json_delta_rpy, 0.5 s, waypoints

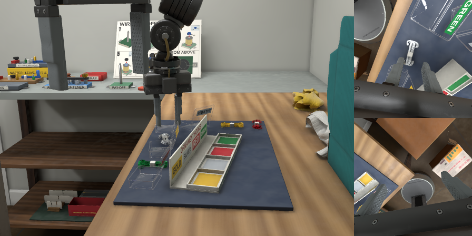R 627 -81 1068, 0 0 -100, 0 -100 0, 110. L 352 341 863, 0 0 -100, 64 77 0, 37. Camera 987 -378 1138, -62 74 -27, 77 64 -2

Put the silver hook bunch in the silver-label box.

{"right": {"position": {"x": 0.1, "y": -0.1, "z": -0.2}}, "left": {"position": {"x": -9.4, "y": -1.0, "z": -20.5}, "rotation": {"roll": 0.0, "pitch": 0.0, "yaw": -2.0}, "grip": 0.27}}
